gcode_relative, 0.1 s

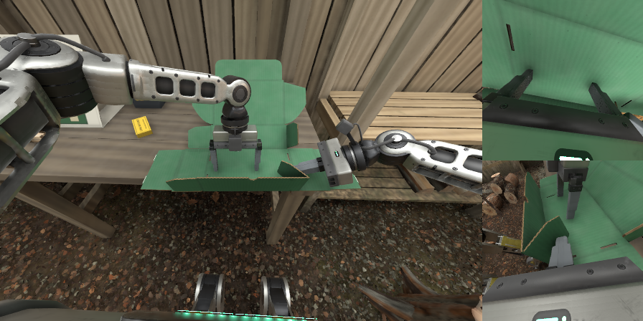R 391 -126 864, 6 86 -50, 100 -7 0, 0. L 421 32 837, -26 -2 -97, 6 -100 0, 110. Base. Head 3 48. Camera 118 3 1206, 66 3 -75, 4 -100 0

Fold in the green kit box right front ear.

T1 G91 G1 X-8.0 Y8.0 Z-4.5 A0.0 B0.0 C1.2 S0.0
T2 G91 G1 X0.0 Y0.0 Z0.0 A0.0 B0.0 C0.0 S110.0
